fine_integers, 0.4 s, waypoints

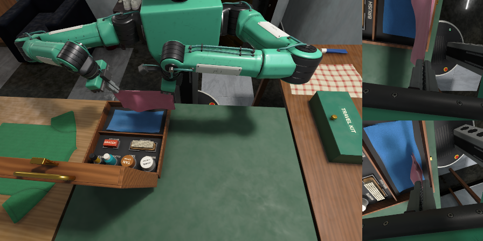R 352 -291 198, -16 30 -94, -97 14 21, 3. L 380 -78 201, -25 -21 -95, -97 14 22, 3. Base. Camera 908 -3 767, -56 -3 -83, 3 100 -6
35205,-29142,19791,-19506,23190,5204,264,37970,-7843,20067,18733,-20948,-75,256,0,0,0

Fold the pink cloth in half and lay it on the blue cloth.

32147,-35058,18373,-19549,23370,5503,546,34865,-13836,18615,18661,-20794,-393,529,7,-3,-3
